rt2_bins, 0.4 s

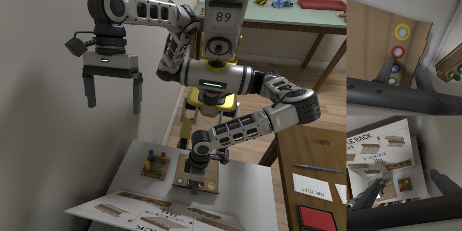R 499 -209 385, 43 5 -90, 4 -100 -3, 110. L 481 14 21, 23 2 -97, 97 9 23, 44. Base. Camera 769 26 689, -66 -21 -72, -28 96 -2

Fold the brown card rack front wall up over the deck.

0 128 128 128 128 128 128 0 126 127 129 128 120 128 165 128 128 128
